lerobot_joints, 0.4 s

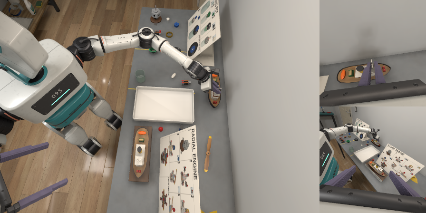R joints 89 49 -29 99 -63 101 -11, 406 -169 434, 20 73 -65, 97 -24 3, 128. L joints 82 59 -86 61 -120 53 45, 668 596 97, 56 36 -75, 54 -84 1, 13. Torso joints 285. Base. Camera 696 -10 1004, -24 32 -92, 79 61 1
{"right_j1.pos": 88.6, "right_j2.pos": 49.2, "right_j3.pos": -28.8, "right_j4.pos": 98.7, "right_j5.pos": -62.7, "right_j6.pos": 101.2, "right_j7.pos": -11.3, "right_grip.pos": 100, "left_j1.pos": 82.4, "left_j2.pos": 58.7, "left_j3.pos": -85.8, "left_j4.pos": 60.5, "left_j5.pos": -120.0, "left_j6.pos": 53.3, "left_j7.pos": 44.9, "left_grip.pos": 10, "t1.pos": 285.1, "forward.pos": 0.0, "left.pos": 0.0, "turn_left.pos": 0.0}

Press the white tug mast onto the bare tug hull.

{"right_j1.pos": 89.2, "right_j2.pos": 48.6, "right_j3.pos": -29.1, "right_j4.pos": 98.0, "right_j5.pos": -62.9, "right_j6.pos": 101.5, "right_j7.pos": -11.2, "right_grip.pos": 100, "left_j1.pos": 83.3, "left_j2.pos": 57.8, "left_j3.pos": -88.7, "left_j4.pos": 58.6, "left_j5.pos": -117.3, "left_j6.pos": 52.5, "left_j7.pos": 43.9, "left_grip.pos": 0, "t1.pos": 282.7, "forward.pos": 0.1, "left.pos": 0.0, "turn_left.pos": 0.0}
